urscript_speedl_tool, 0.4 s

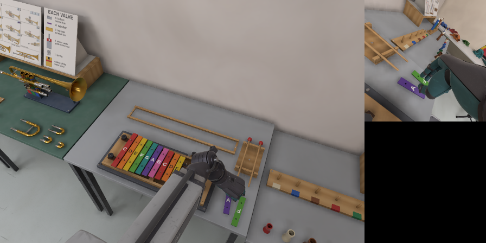R 193 914 428, 2 100 5, 96 -1 -28, 16, tips 15 32 122, 24 63 123, 6 63 123, -9 31 78, -19 32 71. Base. Camera 1000, 0 76 65, 100 -1 0

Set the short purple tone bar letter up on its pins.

speedl(in_tool([-0.002, -0.002, 0.041, 0.00, 0.00, 0.00]), a=5)
rq_move(211)
set_thumb([0.000, 0.000, 0.000])
set_index([0.000, 0.000, 0.000])
set_middle([0.000, 0.000, 0.000])
set_ring([0.000, 0.000, 0.000])
set_little([0.000, 0.000, 0.000])
set_base([-0.001, -0.001, 0.000])
